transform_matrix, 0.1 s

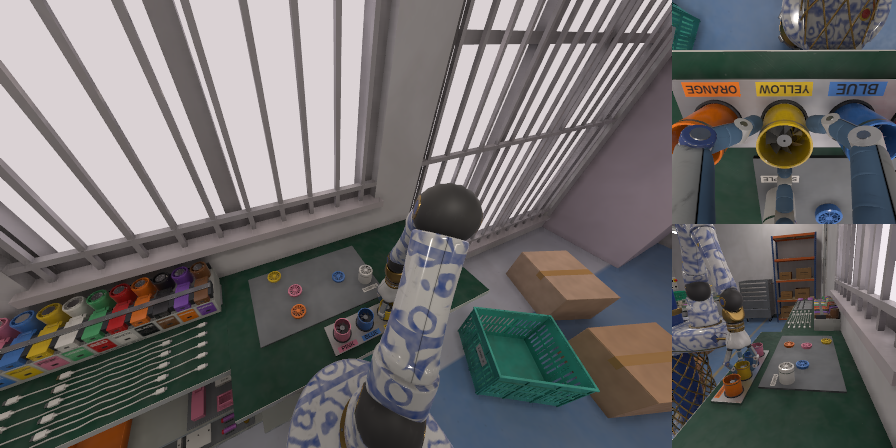R 337 -234 803, 0 0 -100, 50 86 0, 54, tips 0 -34 145, 30 18 145, -30 19 146. Base. Camera 18 115 1549, 70 -32 -63, -42 -91 0
matrix: -0.864 0.503 -0.001 0.337 0.503 0.864 0.000 -0.234 0.001 -0.001 -1.000 0.803; gripper: 0.054; thumb: 0.000 -0.034 0.145; index: 0.030 0.018 0.145; middle: -0.030 0.019 0.146
base: 0.000 0.000 0.000

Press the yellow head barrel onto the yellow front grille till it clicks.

matrix: -0.864 0.503 -0.002 0.337 0.503 0.864 0.000 -0.233 0.002 -0.001 -1.000 0.818; gripper: 0.064; thumb: 0.000 -0.041 0.146; index: 0.035 0.021 0.146; middle: -0.035 0.021 0.146
